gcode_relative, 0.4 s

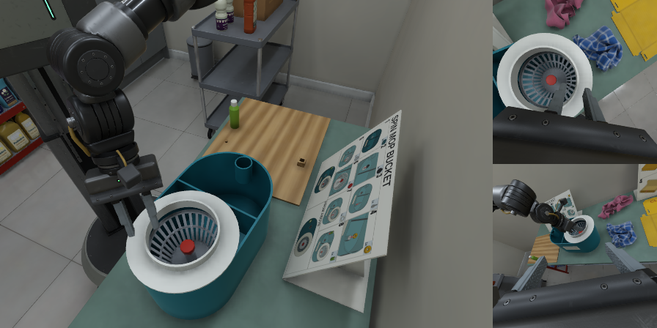R 442 -199 460, 47 69 -55, 66 -69 -30, 110. L 601 28 247, 38 -11 -92, -26 -96 1, 32. Base. Camera 931 16 705, -54 41 -74, 60 80 0

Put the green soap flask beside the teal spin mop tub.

T2 G91 G1 X-28.1 Y76.9 Z14.2 A0.3 B0.2 C6.7 S63.2
